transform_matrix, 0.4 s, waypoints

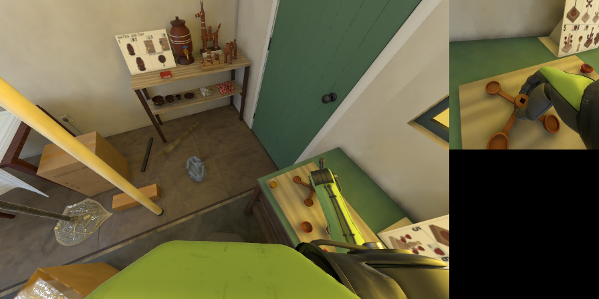R 401 -446 867, 35 4 -94, -37 -91 -17, 31, tips 15 20 125, 24 65 126, 6 68 125, -10 40 66. Base. Camera 121 1 1584, 56 2 -83, 3 -100 0
matrix: 0.861 -0.370 0.350 0.401 -0.407 -0.912 0.037 -0.446 0.306 -0.175 -0.936 0.867; gripper: 0.031; thumb: 0.015 0.020 0.125; index: 0.024 0.065 0.126; middle: 0.006 0.068 0.125; ring: -0.010 0.040 0.066
base: 0.000 0.000 0.000

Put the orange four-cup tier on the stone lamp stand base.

matrix: 0.861 -0.370 0.350 0.401 -0.406 -0.913 0.033 -0.445 0.308 -0.170 -0.936 0.873; gripper: 0.013; thumb: 0.016 0.039 0.120; index: 0.023 0.060 0.124; middle: 0.006 0.058 0.122; ring: -0.010 0.040 0.062
